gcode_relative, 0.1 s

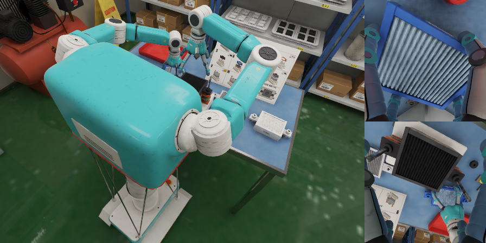R 420 5 253, 0 0 -100, 22 98 0, 126, tips 0 -85 116, 85 0 116, 0 85 116, -85 0 116. L 534 196 33, 0 -1 -100, 99 12 0, 110, tips 0 62 125, 73 0 122, 0 -61 124, -73 0 122. Base. Camera -266 -366 836, 53 31 -79, 57 -82 6

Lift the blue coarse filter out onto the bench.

T2 G91 G1 X0.1 Y0.4 Z-3.2 A0.0 B0.0 C0.0 S94.9
